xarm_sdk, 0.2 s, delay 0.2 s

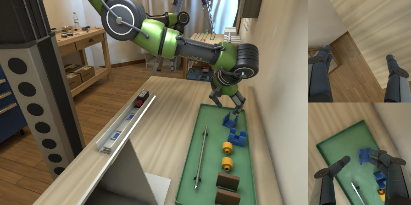R 641 -220 79, 36 21 -91, 66 -74 9, 46, tips 0 -31 145, 12 31 146, -12 31 147. L 562 232 105, 29 -9 -95, -84 -49 -22, 126, tips 0 75 145, 12 -74 147, -12 -74 147. Base. Camera 324 -798 454, 6 86 -50, 100 -8 -2
right.set_servo_cartesian([641.1, -219.6, 78.7, 174.2, -24.0, 44.0])
right.set_gripper_position(307)
right.move_thumb(0.0, -31.4, 145.0)
right.move_index(11.5, 31.2, 146.4)
right.move_middle(-11.5, 31.4, 146.8)
left.set_servo_cartesian([562.1, 231.9, 104.7, -167.3, -12.7, -62.6])
left.set_gripper_position(850)
left.move_thumb(0.0, 75.2, 145.4)
left.move_index(11.5, -74.1, 146.5)
left.move_middle(-11.5, -74.1, 146.5)
base.move(0.0, 0.0, 0.0)

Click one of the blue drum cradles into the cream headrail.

right.set_servo_cartesian([641.8, -219.8, 79.0, 172.7, -23.9, 47.1])
right.set_gripper_position(328)
right.move_thumb(0.0, -33.2, 145.2)
right.move_index(11.5, 32.5, 146.6)
right.move_middle(-11.5, 32.5, 147.0)
left.set_servo_cartesian([562.6, 231.8, 104.6, -167.2, -12.7, -62.6])
